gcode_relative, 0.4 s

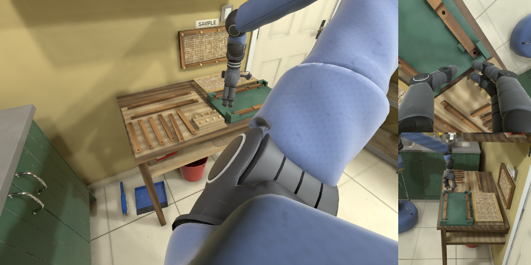R 310 -848 94, 1 -1 -100, -18 98 -1, 28, tips 0 -26 177, 15 25 178, -15 25 178. Base. Head -63 42. Camera 89 -83 582, 34 -66 -67, -89 -45 0

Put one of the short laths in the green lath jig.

G91 G1 X38.1 Y33.6 Z-0.9 A0.0 B0.3 C-15.5 S28.4
